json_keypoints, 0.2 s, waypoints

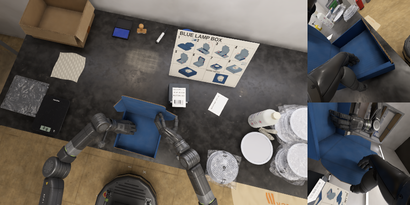R 695 -142 202, 96 14 -26, -11 99 12, 67, tips 15 4 124, 21 86 125, 4 87 125, -12 88 122, -27 88 110. L 590 75 21, 0 8 -100, -9 99 8, 78, tips 15 0 125, 21 -95 126, 4 -93 125, -12 -93 122, -27 -95 107. Base. Camera 543 -104 1113, 22 5 -97, 22 -98 0
{"right": {"points": [580.4, -158.4, 232.8, 699.9, -184.7, 196.2, 690.3, -98.6, 206.9], "thumb": [14.6, 4.1, 124.5], "index": [20.9, 86.4, 125.5], "middle": [4.2, 86.6, 124.9], "ring": [-12.0, 87.8, 121.7], "little": [-26.7, 87.6, 109.6]}, "left": {"points": [589.2, 66.2, 140.3, 585.1, 124.2, 24.4, 594.1, 26.6, 16.9], "thumb": [14.6, -0.5, 124.8], "index": [21.2, -94.7, 125.6], "middle": [3.9, -93.0, 125.0], "ring": [-12.3, -93.5, 121.7], "little": [-27.4, -95.1, 106.8]}, "base": [0.0, 0.0, 0.000]}

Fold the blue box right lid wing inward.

{"right": {"points": [574.0, -139.3, 232.7, 689.5, -177.4, 195.6, 690.0, -94.2, 206.7], "thumb": [15.1, 8.2, 124.5], "index": [20.9, 84.3, 125.5], "middle": [4.1, 87.1, 125.1], "ring": [-12.0, 83.3, 121.7], "little": [-27.7, 86.1, 109.6]}, "left": {"points": [589.8, 64.2, 130.7, 584.3, 127.5, 16.8, 593.8, 26.4, 6.0], "thumb": [14.7, -1.1, 124.8], "index": [21.2, -91.6, 125.6], "middle": [2.2, -102.1, 126.2], "ring": [-12.2, -93.1, 121.7], "little": [-27.2, -94.3, 107.3]}, "base": [0.0, 0.1, 0.000]}
